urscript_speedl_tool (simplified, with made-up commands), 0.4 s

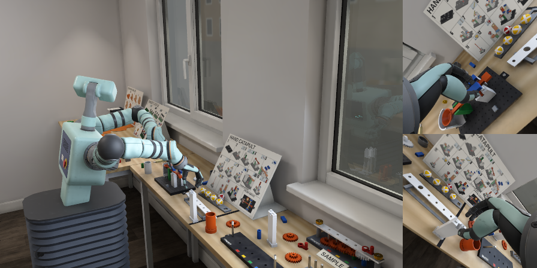R -60 653 1517, 0 100 0, 91 0 42, 31, tips 12 17 105, 18 61 105, 4 61 105. L -164 697 1856, -6 100 -7, -92 -8 -38, 11, tips 13 -28 104, 18 -52 103, 4 -51 102. Base. Camera 816, -1 27 96, 100 3 0

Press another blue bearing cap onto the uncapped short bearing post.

right: speedl(in_tool([0.000, 0.000, 0.000, 0.00, 0.00, 0.00]), a=5)
right: rq_move(156)
right: set_thumb([0.000, 0.000, 0.000])
right: set_index([0.000, 0.000, 0.000])
right: set_middle([0.000, 0.000, 0.000])
left: speedl(in_tool([0.003, -0.001, 0.021, 0.02, 0.01, 0.01]), a=5)
left: rq_move(255)
left: set_thumb([0.000, 0.000, 0.000])
left: set_index([0.000, 0.000, 0.000])
left: set_middle([0.000, 0.000, 0.000])
set_base([0.000, 0.000, 0.000])
